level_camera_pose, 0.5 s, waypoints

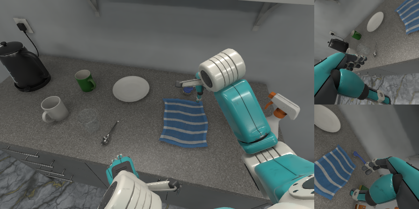R 111 330 316, 0 100 0, 9 0 100, 34, tips 10 9 82, 16 53 83, 4 52 82, -6 27 44, -14 26 39. L -57 371 107, 0 100 0, 41 0 -91, 63, tips 10 8 81, 14 -69 82, 3 -70 83, -8 -70 80, -19 -69 68. Camera 1559, 0 77 64, 100 0 0
R528582329500600500509500600034t500500500i500500500m500500500r500500500l500500500 L486593277500600500541500409063t500500500i500500500m500500500r500500500l500500500

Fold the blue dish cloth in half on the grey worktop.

R528614329500600500509500600034t500499500r500499500 L486624277500600500541500409063
